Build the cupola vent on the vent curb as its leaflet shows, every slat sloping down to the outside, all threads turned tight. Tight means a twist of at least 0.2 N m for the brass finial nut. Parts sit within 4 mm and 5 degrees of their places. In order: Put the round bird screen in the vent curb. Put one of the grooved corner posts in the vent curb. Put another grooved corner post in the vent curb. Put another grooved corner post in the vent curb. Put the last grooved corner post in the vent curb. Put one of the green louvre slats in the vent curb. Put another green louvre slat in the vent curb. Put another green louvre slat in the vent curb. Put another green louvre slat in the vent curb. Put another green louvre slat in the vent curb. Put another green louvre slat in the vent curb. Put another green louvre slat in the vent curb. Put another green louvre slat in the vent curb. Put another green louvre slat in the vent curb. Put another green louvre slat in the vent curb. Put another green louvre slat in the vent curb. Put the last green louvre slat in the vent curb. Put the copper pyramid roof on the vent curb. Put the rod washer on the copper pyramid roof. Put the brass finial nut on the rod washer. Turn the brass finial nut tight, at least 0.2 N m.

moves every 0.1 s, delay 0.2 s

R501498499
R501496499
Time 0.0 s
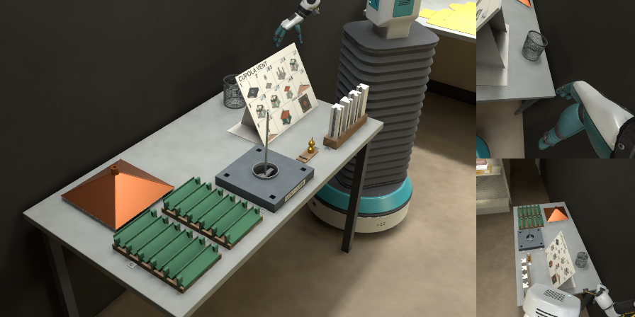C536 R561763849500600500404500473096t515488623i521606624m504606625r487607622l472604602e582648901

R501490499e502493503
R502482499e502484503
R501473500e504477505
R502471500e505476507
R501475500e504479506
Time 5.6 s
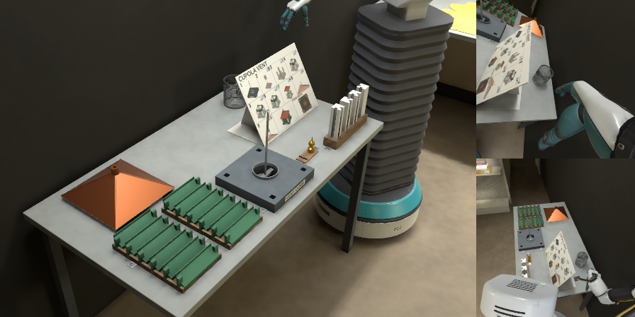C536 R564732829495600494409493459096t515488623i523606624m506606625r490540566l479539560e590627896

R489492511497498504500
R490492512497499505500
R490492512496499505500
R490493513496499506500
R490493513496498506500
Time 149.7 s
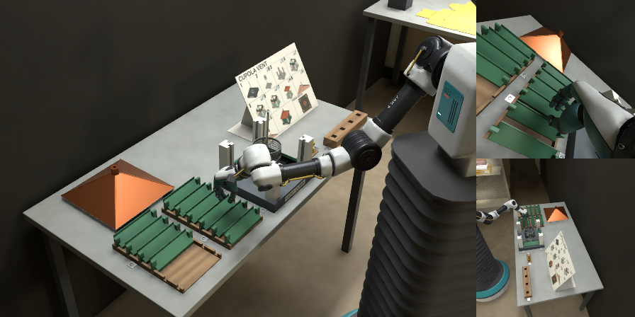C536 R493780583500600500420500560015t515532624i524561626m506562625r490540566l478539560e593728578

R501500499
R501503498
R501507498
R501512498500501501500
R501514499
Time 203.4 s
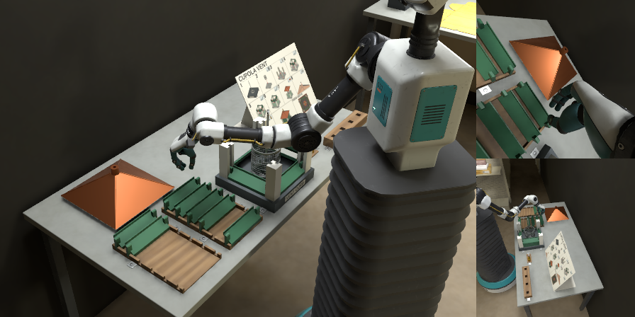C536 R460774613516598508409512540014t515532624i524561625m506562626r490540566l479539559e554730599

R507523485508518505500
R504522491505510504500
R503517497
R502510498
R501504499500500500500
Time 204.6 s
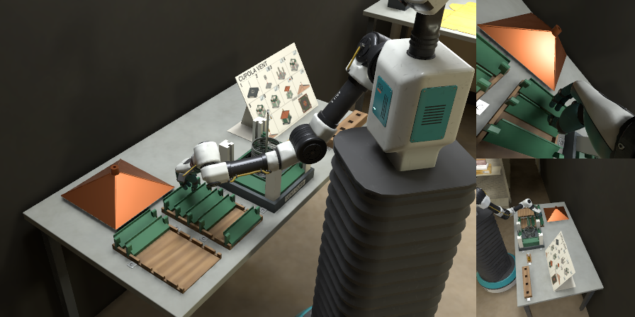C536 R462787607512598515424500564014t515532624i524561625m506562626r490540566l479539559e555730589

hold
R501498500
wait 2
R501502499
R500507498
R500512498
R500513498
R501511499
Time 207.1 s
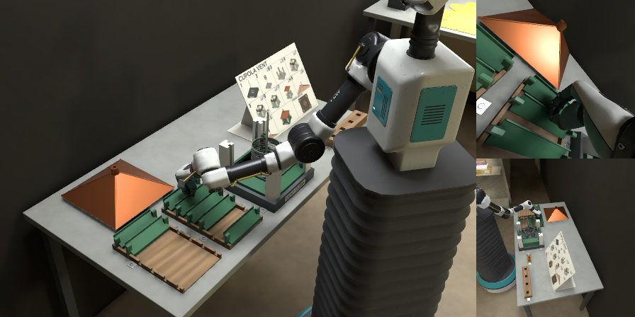C536 R462791606512598514424500564000t515538624i523552626m506552626r490540564l479539558e554730589

R501484499
R501491499r500500497
Rr500500497l500500498
hold
hold
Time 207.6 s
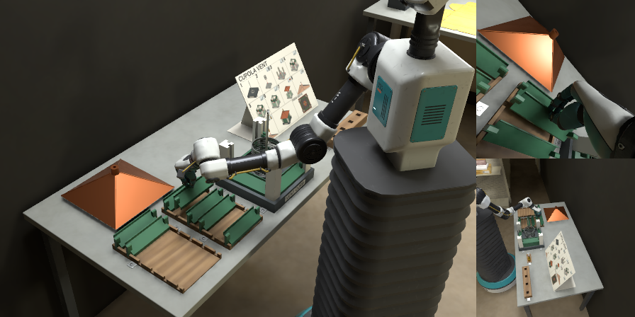C536 R462783606512598514424500564000t515538624i524552626m506552625r491540560l480540554e555730589

R501490502498496500500r499501498l500501499
R501481506496490500500
R501468511493482500500
R502458513491475500500r500501499l500501499
R503451513492469500500
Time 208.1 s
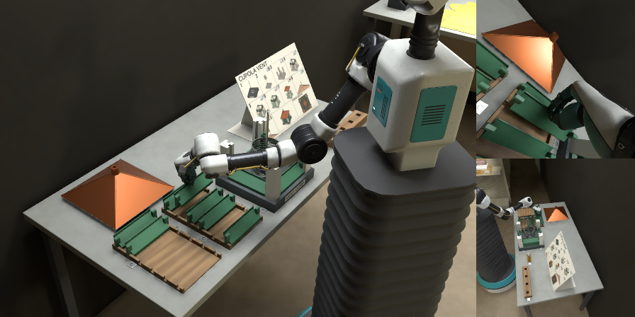C536 R462780607512599513420502560000t515538624i524552626m506552625r490541557l479540552e557731591

R505450512494466501500
R507451510497465501500r500501499
R508454508499465502500
R509457506501466502500
R509463506502468502500
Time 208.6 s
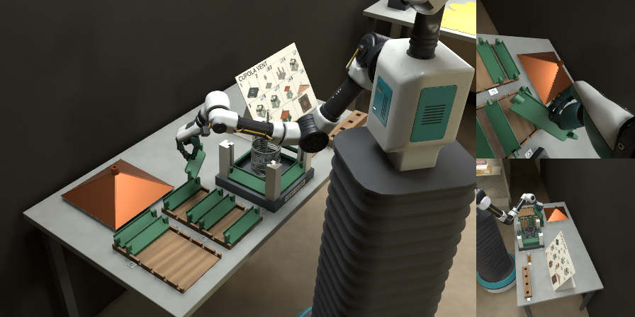C536 R463758614506600506401505510000t515538624i524552626m506552625r490542557l478541551e560733610

R507472504502476501500
R505482502501484501500
R503490500500492500500
R502496500
hold
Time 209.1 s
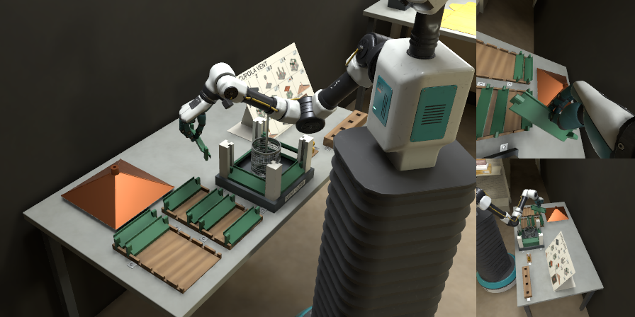C536 R466742617498599511408502461000t515538624i524552626m506552625r490542556l478541551e560727629

hold
B499499501
B496497504
B492493508
B488489512
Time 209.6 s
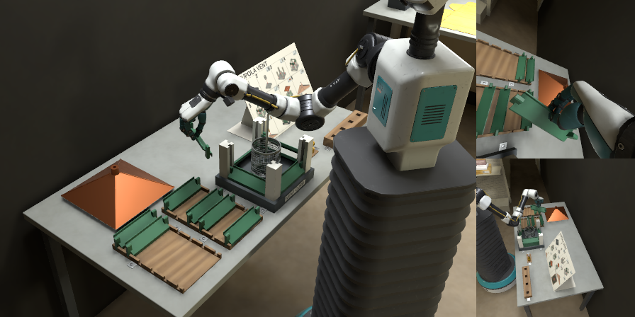C536 R466742617499599510408503460000t515538624i524552626m506552625r490542556l478541551e560727629

B484485516
B480482520
Rt500512496m500496498r500501500 B476479524
B473476527
B471473529
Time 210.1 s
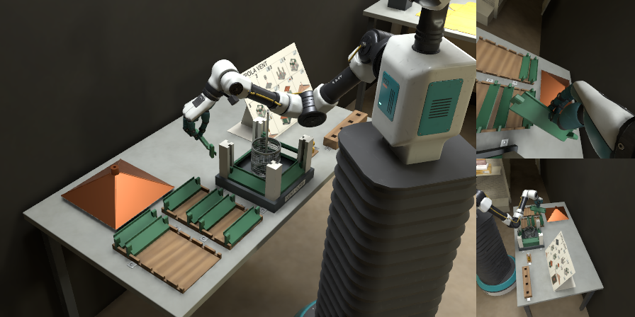C536 R470742618498599510411503455000t515538624i524552626m506552625r490542556l478541551e563727637

B469471532
B467470534
B466469535
B464467536
B464466537
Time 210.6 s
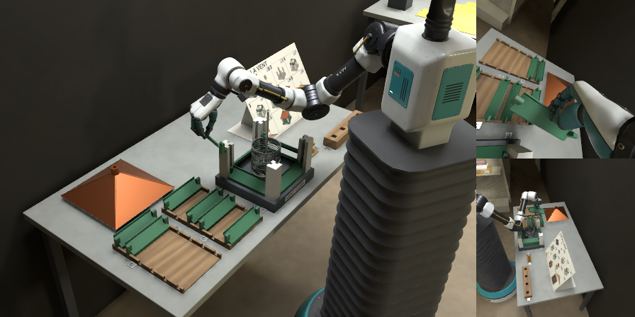C536 R476742619497599510417503444000t515539624i524552626m506552625r490543556l478541551e566727649

B465467536
B465467536
B466469535
B467470533
B470473530
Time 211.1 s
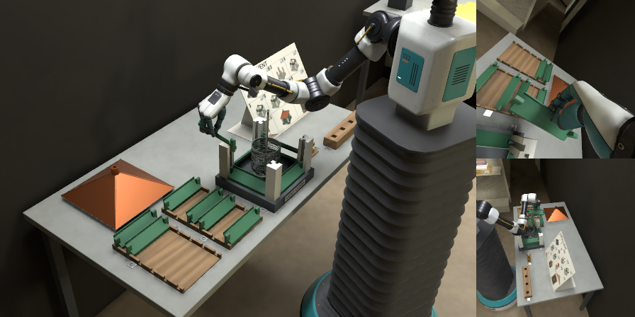C536 R483742622496599509425503434000t515539624i524552626m506552625r490543556l478541551e568727663

B473475528
B475478525
B478480522
B482483518
B486487515
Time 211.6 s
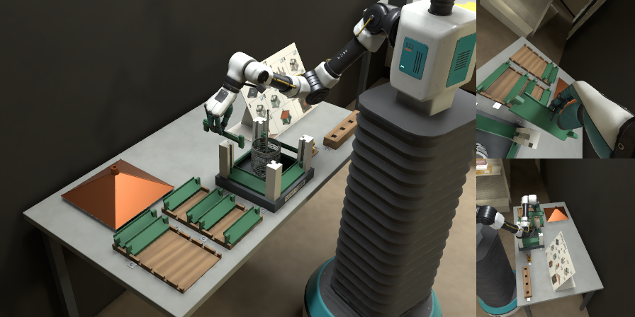C536 R487741625495599509432503427000t515539624i524552626m506552625r490543556l478541551e568727672

B490491511
B494495506
hold
hold
hold
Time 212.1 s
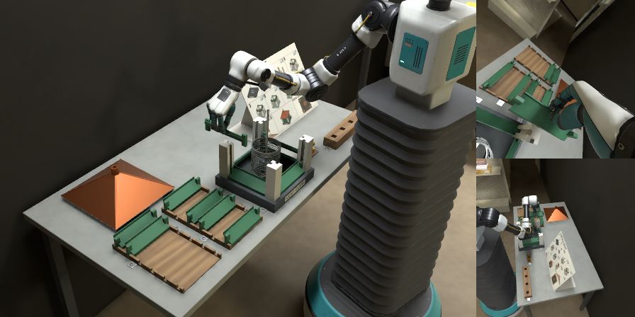C536 R489741626494599508435503424000t515539624i524552626m506552625r490543556l478541551e568727677

hold
hold
hold
hold
hold
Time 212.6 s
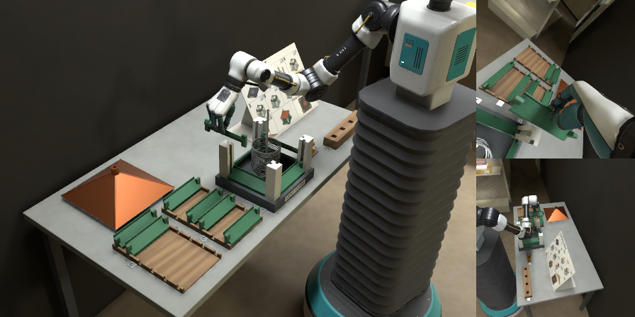C536 R489742626494599508435503424000t515539624i524552626m506552625r490543556l478541551e568727678

hold
R503498502501495500500
R506497505502488500500
R510497511503480500500
R513497514503472500500
R515498517503467501500
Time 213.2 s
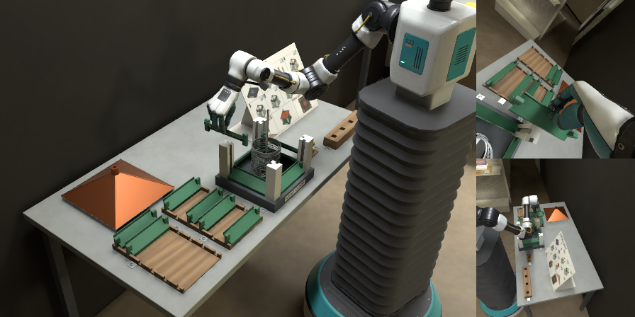C536 R490741627494599509441504420000t515539624i524552626m506552625r490543556l478541551e567726680

R517499519503464501500
R518500520503463501500
R519500521502463500500
R521501522501463500500
R521500523500463501500
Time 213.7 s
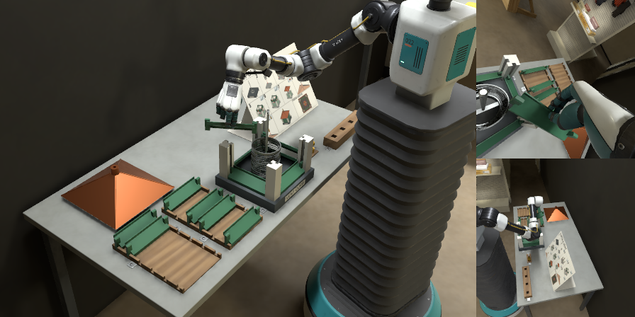C536 R497742636486599510494509401000t515539624i524552626m506552625r490543556l478541551e564716699

R521500525499463501500
R521499526499464501500
R519500525498467501500
R517503523497470501500
R512509517498479501500
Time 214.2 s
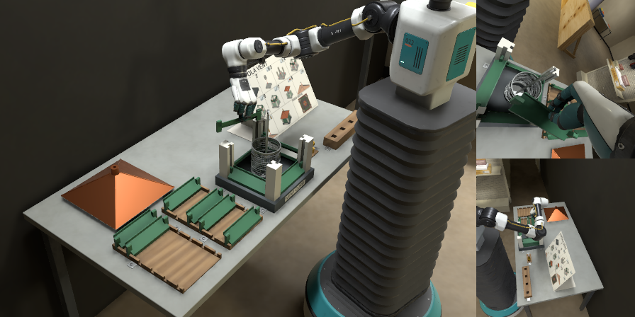C536 R508743649480598498560510420000t515539624i524552626m506552625r490543556l478541551e562700716

R507514509499488500500
R503513503499494500500
R501509500500498500500
R501504499
R501501499
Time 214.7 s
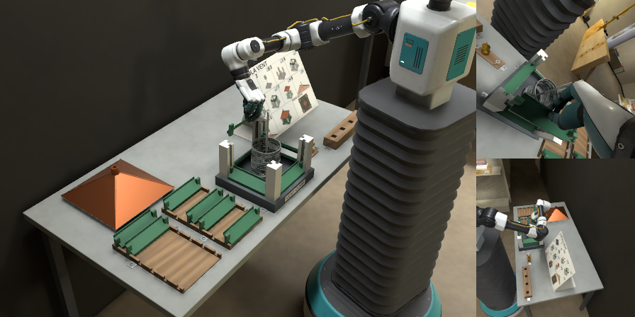C536 R512748655481598489579508439000t515539624i524552626m506552625r490543556l478541551e563699718

hold
hold
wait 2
R501499499t502512496m500496499
R501499498
hold
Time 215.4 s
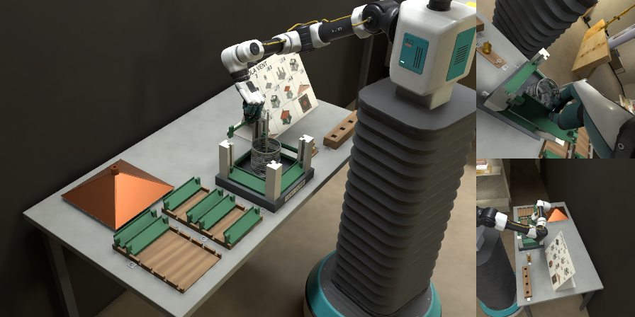C536 R512750655481598489579509439000t515539624i524552626m506552625r490543556l478541551e564701717

hold
hold
R500499500498501500500
R499499500497502500500
R499499501497503500500
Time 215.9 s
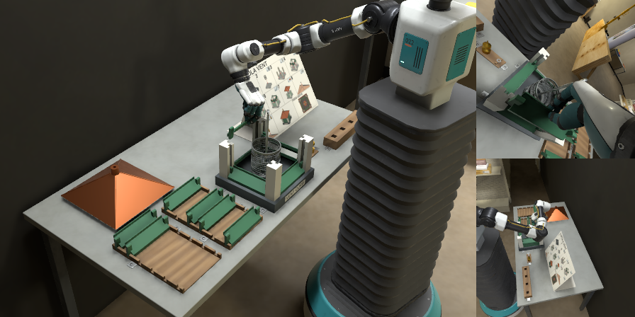C536 R512750655481598489579508439000t515539624i524552626m507552626r490543556l478541551e564701717

R499500501497503500500t501512496m499495497
R500504501498502500500
R501506500
R503506500
R503503502
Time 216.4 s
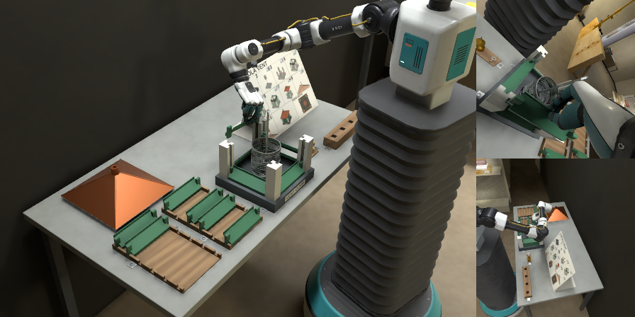C536 R511752655481597485576505436000t515539624i524552626m506552626r490543556l478541551e565699719

R502502501501500499500
R501502499502500498500
R500503497503500497500
R499504497504500497500
R499502497
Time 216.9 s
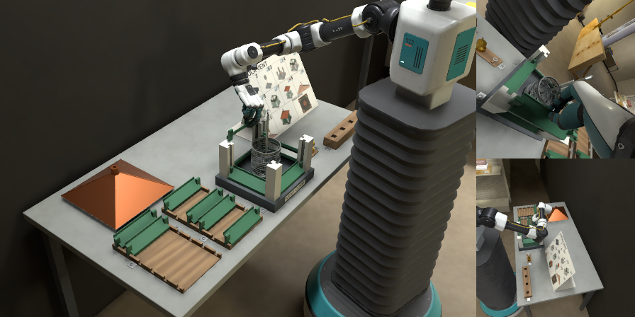C536 R511754656483598487577505436000t515539624i524552626m506552626r490543556l478541551e565702717

R499500497502500499500
R500499499501500500500
hold
hold
hold
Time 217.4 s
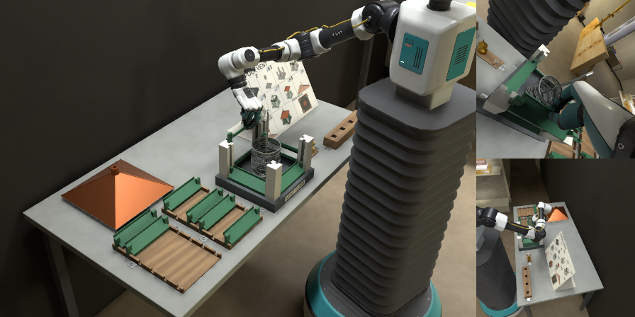C536 R511755655485598490577505436000t515539624i524552626m506552626r490543556l478541551e564706713

R501503499500500499500
R501509500499500498500
R500516501497500495500
R499522502494500493500
R498525501493500491500
R499525501493500490500
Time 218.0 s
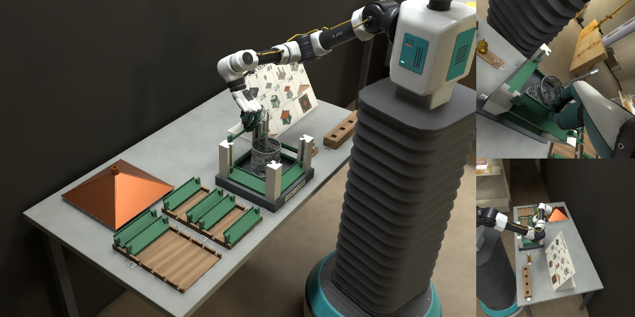C536 R511761655490599487577499436000t515539624i524552626m506552626r490543556l478541551e565710709

R500524500495500492500
R501523500497500496500
R501515499498500498500
R502507499
R502502499500500500500
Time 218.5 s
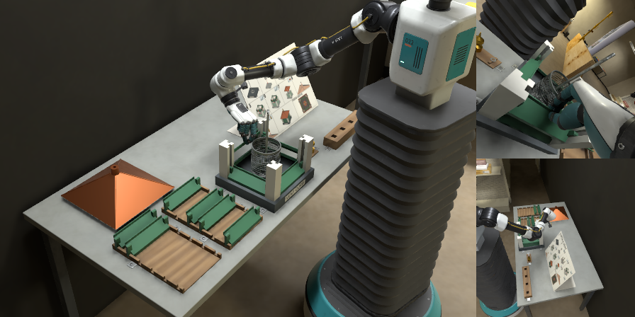C536 R510773656502597478576484437000t515539624i524552626m506553626r490543556l478541551e563715700

R502501499
hold
hold
R502500500t501508497i499495498m500495498
R501500500t500503499i500498499m500498499
Rt500499500i500501500m500501500
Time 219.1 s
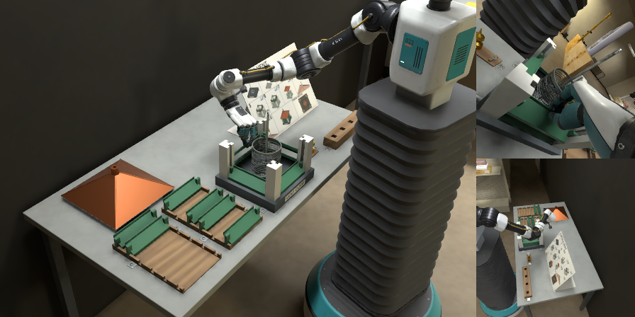C536 R510775656503597477576482437000t515539624i524552626m506553626r490543556l478541551e563716698

R500499501t500497500i500503500m500503500
R499495501t500494500i499505500m500505500
R499490501t500491500i500511500m500509499r500498503l500500503
R500479500501500502500t500495500i500507499r500497504l500499503
R501469500503500503500t500498500i500504500m500503499r500498506l501498506
